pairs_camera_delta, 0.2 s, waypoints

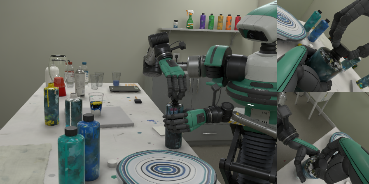R 139 11 1084, 0 96 28, 48 25 -84, 25, tips 15 28 124, 21 67 125, 4 69 125, -12 64 122, -28 66 109. L 114 92 1110, -90 5 43, 42 -18 89, 38, tips 16 -19 123, 20 -73 124, 4 -73 125, -12 -76 121, -28 -82 109. Camera 433, 3 -98 -20

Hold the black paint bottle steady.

R: position x=-1 y=+6 z=+1 rotation rx=-3.4 ry=-0.4 rz=+1.4 grip=-15 thumb thumb_x=+1 thumb_y=+12 thumb_z=-3 index index_x=+0 index_y=-7 index_z=-2 middle middle_x=+0 middle_y=-4 middle_z=-1 ring ring_x=+0 ring_y=+1 ring_z=+0 little little_x=+0 little_y=+0 little_z=+0 | L: position x=-1 y=+1 z=-1 rotation rx=-0.2 ry=-0.2 rz=-0.1 grip=-15 thumb thumb_x=+0 thumb_y=-36 thumb_z=-11 index index_x=+0 index_y=+21 index_z=-5 middle middle_x=+0 middle_y=+8 middle_z=-2 ring ring_x=+1 ring_y=+9 ring_z=-1 little little_x=+2 little_y=+4 little_z=+0
